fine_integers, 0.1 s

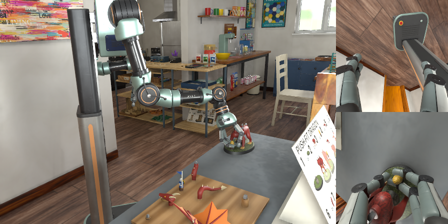R 497 -344 828, 21 -42 -88, -75 51 -42, 0, tips 0 -13 144, 12 9 139, -12 -4 141. L 135 250 917, -23 -1 -97, -15 -99 5, 126, tips 0 75 145, 12 -74 147, -12 -74 147. Base. Camera -54 -1336 1323, 23 93 -29, 97 -25 -3
49710,-34396,82832,13628,-27246,7623,0,0,-1331,14424,1152,873,13930,-1151,-366,14102,13463,25046,91654,30799,-2349,-3607,12610,0,7512,14546,1151,-7404,14655,-1151,-7405,14655,0,0,0

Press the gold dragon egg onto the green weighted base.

49404,-34540,82291,13614,-27167,7609,210,0,-1302,14419,1151,1660,13800,-1151,-385,14253,13470,24993,91676,30810,-2348,-3612,12610,0,7516,14543,1152,-7410,14652,-1152,-7410,14652,-6,-6,4
